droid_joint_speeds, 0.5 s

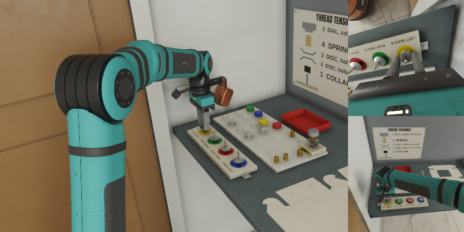R joints -49 15 94 0 71 48, 541 553 40, 0 0 -100, -2 100 0, 31. Camera 163 -444 600, 24 87 -43, 94 -32 -14

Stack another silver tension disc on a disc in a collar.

[0.00, 0.00, 0.01, 0.01, -0.01, -0.01, 0.60]
